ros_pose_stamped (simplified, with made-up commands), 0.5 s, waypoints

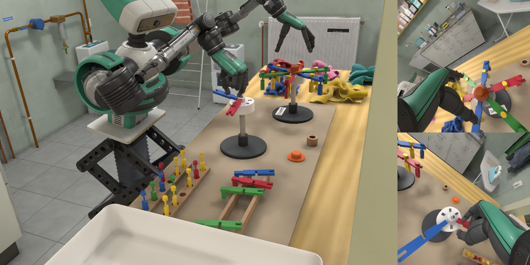R 458 -85 220, -10 4 -99, 99 -4 -11, 11, tips 15 29 124, 15 65 125, 7 44 74, -10 40 66, -22 39 60. L 562 274 266, 0 -1 -100, -98 -18 0, 96, tips 15 12 123, 21 -106 124, 4 -106 125, -13 -107 122, -28 -104 102. Base. Camera 851 -1135 640, -40 80 -44, 91 42 -7
right_pose: {position: {x: 0.4582, y: -0.0845, z: 0.2203}, orientation: {x: -0.719, y: -0.692, z: 0.022, w: 0.052}}
right_gripper: {position: 0.0108}
right_thumb: {thumb_x: 0.0150, thumb_y: 0.0289, thumb_z: 0.1239}
right_index: {index_x: 0.0151, index_y: 0.0653, index_z: 0.1253}
right_middle: {middle_x: 0.0066, middle_y: 0.0439, middle_z: 0.0736}
right_ring: {ring_x: -0.0101, ring_y: 0.0402, ring_z: 0.0662}
right_little: {little_x: -0.0216, little_y: 0.0387, little_z: 0.0599}
left_pose: {position: {x: 0.5621, y: 0.2743, z: 0.2663}, orientation: {x: 0.767, y: -0.641, z: 0.003, w: 0.002}}
left_gripper: {position: 0.0960}
left_thumb: {thumb_x: 0.0151, thumb_y: 0.0120, thumb_z: 0.1231}
left_index: {index_x: 0.0211, index_y: -0.1057, index_z: 0.1242}
left_middle: {middle_x: 0.0040, middle_y: -0.1062, middle_z: 0.1253}
left_ring: {ring_x: -0.0125, ring_y: -0.1069, ring_z: 0.1215}
left_little: {little_x: -0.0281, little_y: -0.1044, little_z: 0.1022}
base: {forward: 0.0000, left: 0.0000, turn_left: 0.000}

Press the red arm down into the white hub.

right_pose: {position: {x: 0.4589, y: -0.0829, z: 0.2077}, orientation: {x: -0.720, y: -0.692, z: 0.020, w: 0.051}}
right_thumb: {thumb_x: 0.0151, thumb_y: 0.0292, thumb_z: 0.1239}
right_index: {index_x: 0.0157, index_y: 0.0652, index_z: 0.1250}
right_middle: {middle_x: 0.0065, middle_y: 0.0439, middle_z: 0.0737}
right_ring: {ring_x: -0.0102, ring_y: 0.0403, ring_z: 0.0659}
right_little: {little_x: -0.0214, little_y: 0.0386, little_z: 0.0599}
left_pose: {position: {x: 0.5627, y: 0.2746, z: 0.2667}, orientation: {x: 0.767, y: -0.641, z: 0.003, w: 0.002}}
base: {forward: 0.0002, left: 0.0000, turn_left: 0.000}
